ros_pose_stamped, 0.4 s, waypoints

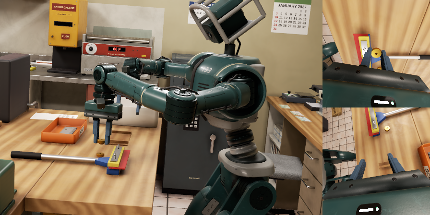R 371 -119 137, 10 65 -75, 99 -16 0, 64. L 481 213 104, 1 0 -100, 92 -38 0, 26. Base. Camera 565 1830 518, -16 -97 -18, -99 15 7
right_pose: {position: {x: 0.3709, y: -0.1195, z: 0.1369}, orientation: {x: -0.714, y: -0.604, z: -0.268, w: 0.230}}
right_gripper: {position: 0.0639}
left_pose: {position: {x: 0.4809, y: 0.2128, z: 0.1037}, orientation: {x: 0.831, y: 0.556, z: 0.003, w: 0.000}}
left_gripper: {position: 0.0262}
base: {forward: 0.0000, left: 0.0000, turn_left: 0.000}

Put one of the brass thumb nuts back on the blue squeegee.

right_pose: {position: {x: 0.3703, y: -0.1191, z: 0.1369}, orientation: {x: -0.718, y: -0.600, z: -0.271, w: 0.226}}
left_pose: {position: {x: 0.4373, y: 0.2052, z: 0.1097}, orientation: {x: 0.801, y: 0.598, z: -0.002, w: -0.003}}
left_gripper: {position: 0.0163}
base: {forward: -0.0003, left: -0.0002, turn_left: 0.000}
